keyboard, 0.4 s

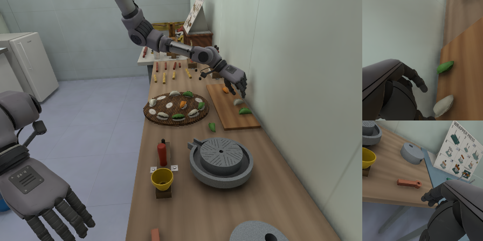R -250 375 241, 0 100 0, 88 0 -47, 96, tips 15 -12 123, 26 105 124, 5 106 125, -16 106 122, -40 102 103. L 249 416 850, 42 90 8, -59 21 78, 27, tips 14 -17 124, 23 -76 125, 5 -43 74, -11 -40 66, -27 -38 59. Base. Camera 483, -2 54 84, 100 4 0

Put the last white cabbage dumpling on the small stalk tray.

L> f18
